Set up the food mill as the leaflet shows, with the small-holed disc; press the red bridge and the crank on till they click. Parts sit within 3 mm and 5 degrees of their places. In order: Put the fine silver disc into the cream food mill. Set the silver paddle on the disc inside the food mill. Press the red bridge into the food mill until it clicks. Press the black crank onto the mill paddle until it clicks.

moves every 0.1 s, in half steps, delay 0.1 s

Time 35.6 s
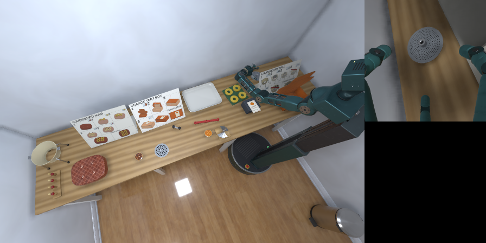C566 R659796505562572532465561429122t500432652i559534653m438536652e656773421

R454434450495488528500m502499500
R457432448495486528500
R460442439497484527500
R462456429500480524500
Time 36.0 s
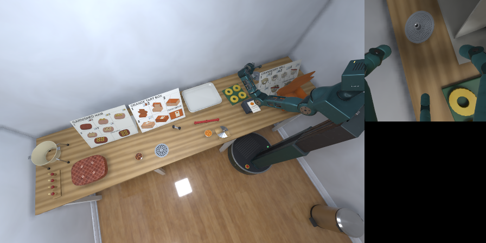C566 R648782494541584534460551424120t500432653i559534653m441534652e654775416

R471472424500480521500
R482484425497484521500
R498492438496486522500
R513496454494488521500
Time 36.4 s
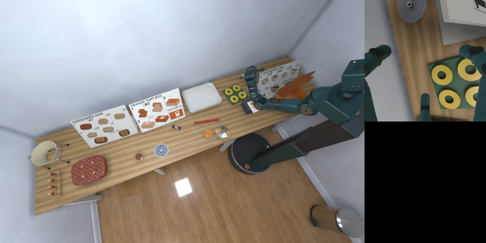C566 R641776477521590539464544418120t500432653i559534653m441534652e656781409

R523500477495494515500
R526500496497498508500
R524500506
R521500508498500501500
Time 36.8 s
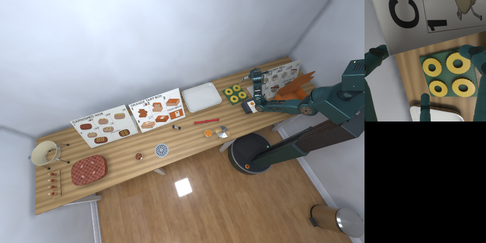C566 R646776473510592537464538415120t500432653i559534653m441534652e660784409

R521500508
R521500508
R521500508
R522500510i501500499
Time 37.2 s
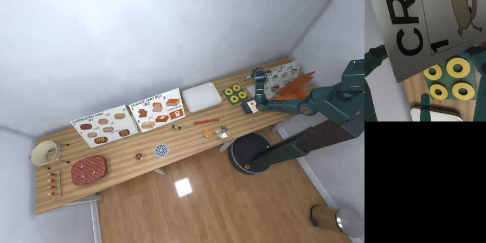C566 R650776475510593536463537415120t500432653i559534653m441534652e662784410

R522500510
R521500508
R517500507
hold
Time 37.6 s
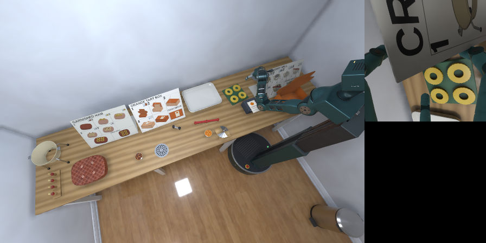C566 R654776477510593536463537415120t500432653i558534652m441534652e665785412

R496498498i501501500
R486500493
R486500493
hold
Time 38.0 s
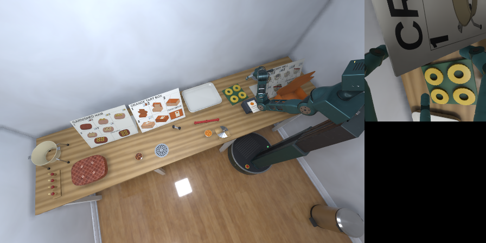C566 R653776476510593537463538415121t500432653i559534652m441534652e664784411

hold
hold
R495500512500504494500
R490500528502508490500
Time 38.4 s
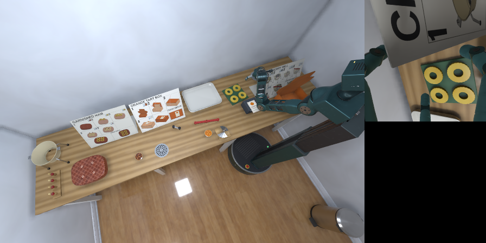C566 R653776476511592537463538415121t500432653i560534652m441534652e663784411

R488502537504510489500
R491502545502512487500
R502504557504514489500
R515508566505516490500
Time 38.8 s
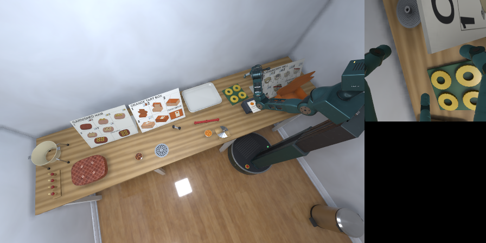C566 R651777485522590536460543419121t500432653i560534652m441534652e660779416

R533516565504518489500
R544520560501520486500
R552526550498520480500
R556530539499520474500
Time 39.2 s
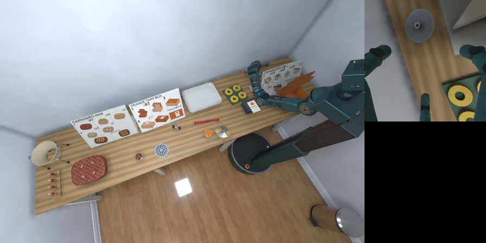C566 R659780499536587533453548426121t500432653i560534652m441534652e661775422

R553532530501520470500
R552534526502518469500
R554540525506516471500
R556546528510514472500
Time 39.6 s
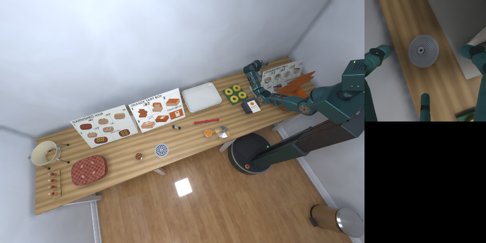C566 R672787505559576526455558432121t500432653i560534652m441534652e663774425

R554544525512512474500
R551540519513510475500
R546532513511506477500
R539524508508504479500
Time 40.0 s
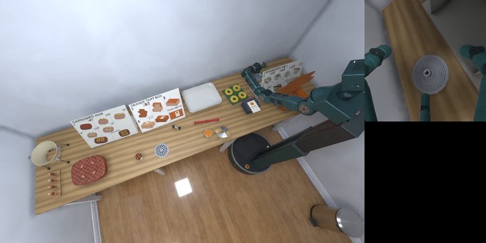C566 R684796510575561526462572442121t500432653i560534652m441534652e666773427

R531516505507504483500
R523510502507502486500
R511506501
hold
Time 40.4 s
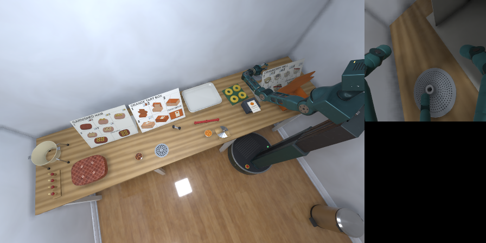C566 R691799511582550527470579446121t500432653i560534652m441534652e667773428

hold
hold
R507502502
R513504502500502500500
R514506501
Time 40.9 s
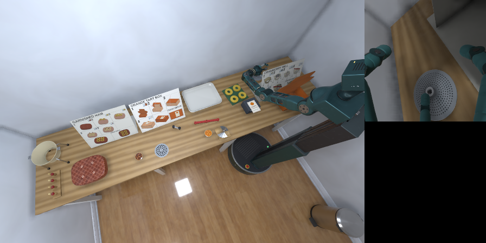C566 R692800511582550527470579446121t500432653i560534652m441534652e668773428

R513506502
R510510502
R504512502
R501512502
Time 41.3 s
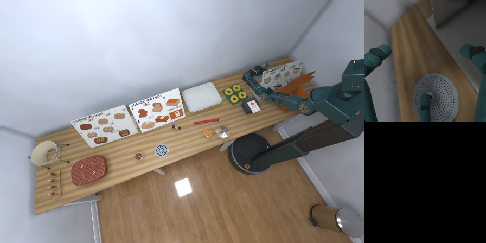C566 R694802512582550527469579447121t500432653i560534652m441534652e669773429

R502512499
R502514499
R500514500
hold
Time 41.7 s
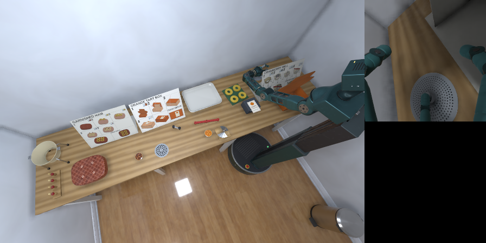C566 R694804512582550527469579447120t500432653i560534652m441534652e668772430

hold
R500504500497498500500
R494502500494498500500m498501500
R492502499493496501500
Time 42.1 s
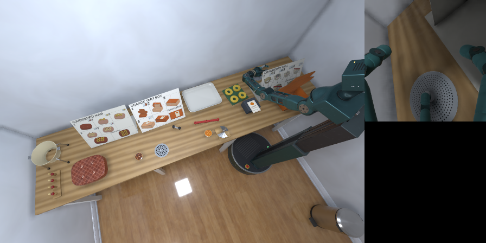C566 R694805512582550527470579446119t500432653i560534652m443533653e668772429

R489500499491494502500m496502500
R483500499491492502500
R479500500490492504500m495503499
R477500501488492505500
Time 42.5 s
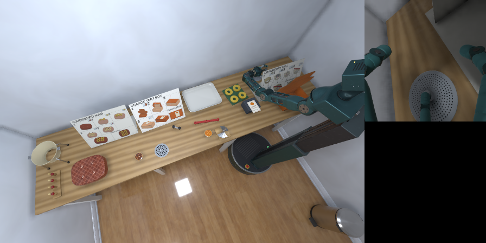C566 R691804512580553528471575441118t500432653i560534652m444533653e668774427

R477500501486490505500m494504499
R480502502487490503500
R484502500491492502500m493504499
hold
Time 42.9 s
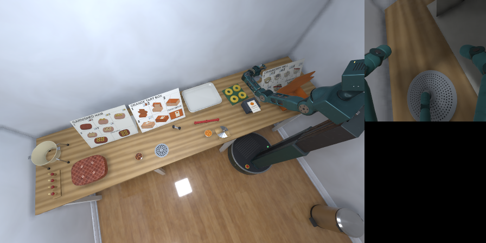C566 R687804512576558528472569433118t500432653i560534652m444533653e668775426

Rm492505498
R497504500498500501500
Rm491505498
hold
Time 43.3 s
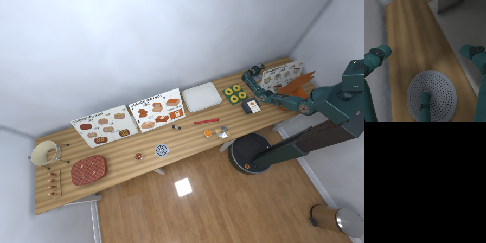C566 R686804512576559528473568432119t500432653i560534652m443533653e667775426

Rm490506498
R494504500497498503500
R486504499494496505500m489506497
R477504498491492508500
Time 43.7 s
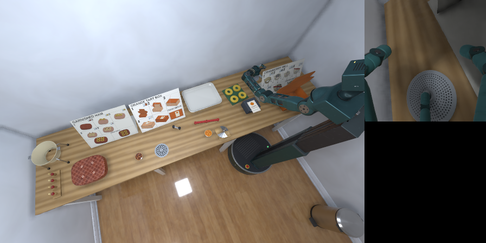C566 R685804512574561528472566430119t500432653i560534652m443533653e667775425

R472506498489490512500m489506497
R466508498486488515500
R462510496483486517500m489506498
R458512494487486519500
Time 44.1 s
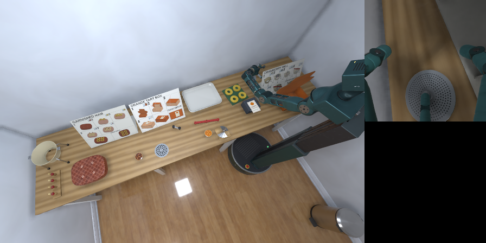C566 R678805512565571528472556422120t500432653i560534652m442534652e667776424

R457514493494486521500
R454516490496486522500
R453516488498488523500
R455518489499488523500
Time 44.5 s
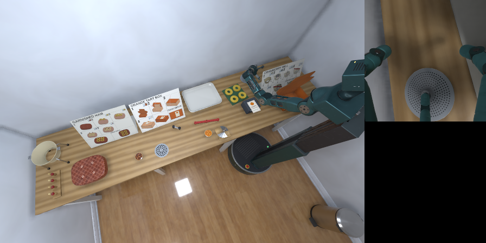C566 R668807510549581532471550418121t500432653i560534652m440534652e667779421

R460516490499488520500
R469514492499492514500
R478512496498494510500
R487510498m493504498
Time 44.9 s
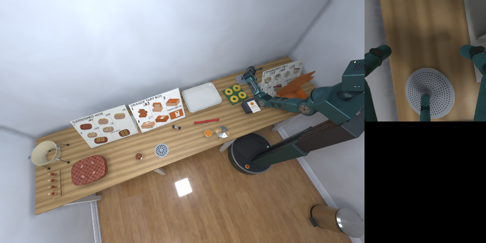C566 R661809508536587535470546416122t500432653i560534652m438536652e668781418

hold
Rm494503499
Rm495503499
R499504498t500502500i497498500m501500500
R499488498t500508500i492496500m508495501
R497470500500502500500t500511500i489494500m512493501
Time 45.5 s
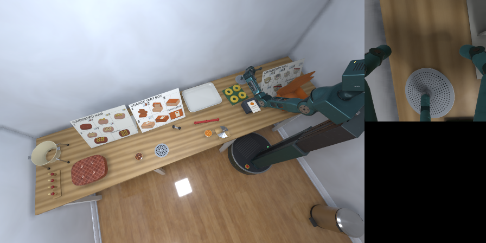C566 R660809508535587534470545416120t500433652i558534652m439535652e667781418

R496462501502504506500t500509500i489494500m512493500
R493470498501504513500t500505500i489494500m510494500
R492480497500504516500t500503500i489494500m510494500
R487486498500504518500t500504500i489494500m511494500
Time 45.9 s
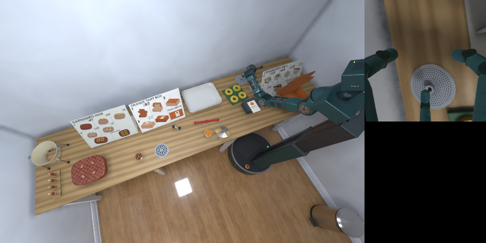C566 R659802508530589534465544417093t500443653i545526652m453527652e667780420

R486492499500504521500t500507500i490494500m510494500
R487494498500504521500t500508500i490494500m510494500
R488496495500506521500t500511500i495497500m510494500
R486498496500504521500t500512500i496498500m504498500
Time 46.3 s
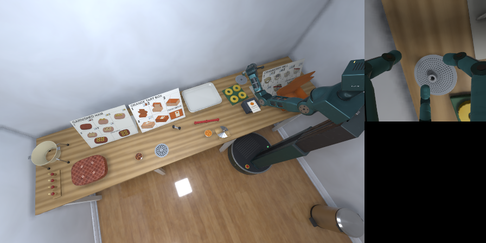C566 R656800507517592534456538418069t500451653i533519652m465520652e668780421

R486500496500504521500t500512500i497498500m504497500
R487500498499504520500t500503499i494497499m506497499
R486500496497504521500t500515496i478487492m523487492
R486500496497504521500t500504500i499500500m501499500
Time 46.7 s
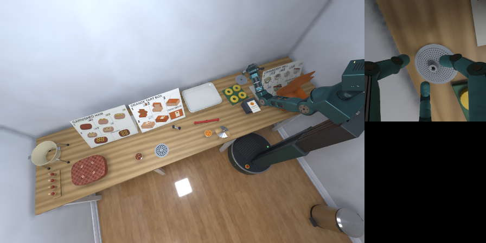C566 R652800507504594533448530420052t500462652i528516652m472516652e669780421

R485504495499504520500t500514497i487493495m513493495
R482504495500504518500t500497502i511506504m489506504
R481504493499504514500
R482504495498504510500t500493502m490506503
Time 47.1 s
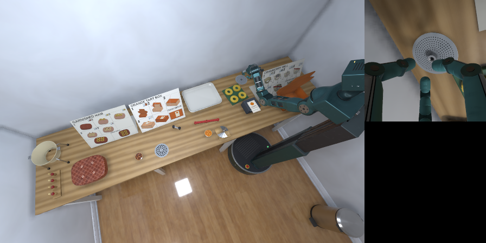C566 R648801506491594533442522421036t500471651i522512650m478512651e670780421

R487504498
hold
hold
hold
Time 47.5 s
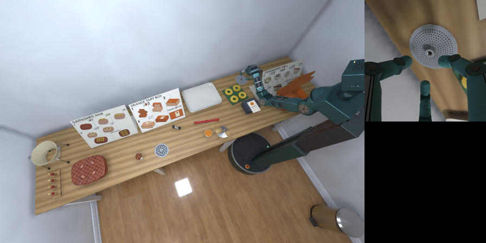C566 R646801505488594532440519422050t500467652i529517653m471516652e670780421

R498504501493502498500t500505500i495497500m504498500
R495508507485502495500
R495514512478500493500t500505500i495497500m504498500
R493518514472500490500t500504500i496498500m504498500
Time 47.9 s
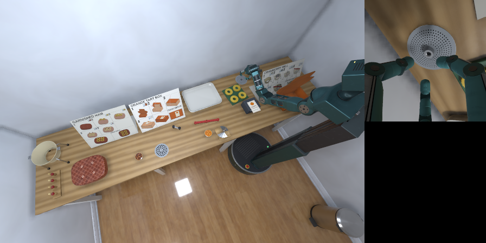C566 R645803506492597522440513421041t500471652i524514653m475515652e668775425

R493524514470500489500t500505498i493496497m507496497
R495530512471500488500t500502500i499499500m501499500
R498540507479500492500t500504499i494496498m506497498
R498546501489500496500t500511497i486492494m513493495
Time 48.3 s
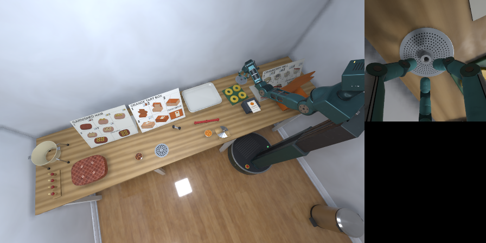C566 R644810508499600502441501419032t500475652i520512652m479512651e664763435

R500544500t500499501i502501501m499501501
R500532500t500498502i503502503m497502503
R500522500t500500503i502501504m498501504
R500514500t500504500
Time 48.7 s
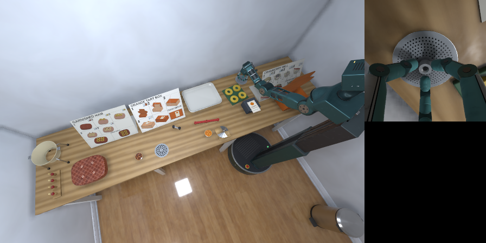C566 R644818508500600500441500419027t500478653i518510653m481511653e664762435

R500506500t500506500i495497500m504497500
Rt500506500i495497500m505497500
Rt500501500i499499500m505497500
Rt500504498i494497497m505497497
